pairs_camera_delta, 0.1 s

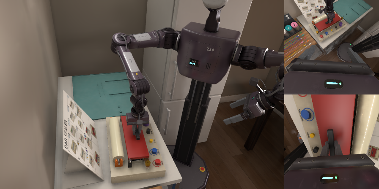R -29 199 1171, -6 82 57, -98 6 -19, 18. L 355 74 885, -63 39 67, 49 -47 73, 110. Base. Camera 1830, 6 -82 -57

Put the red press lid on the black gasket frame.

R: position x=+0 y=+7 z=+4 grip=-9 | L: position x=+0 y=+0 z=+0 | base forward=+0 left=+0 turn_left=+0.0
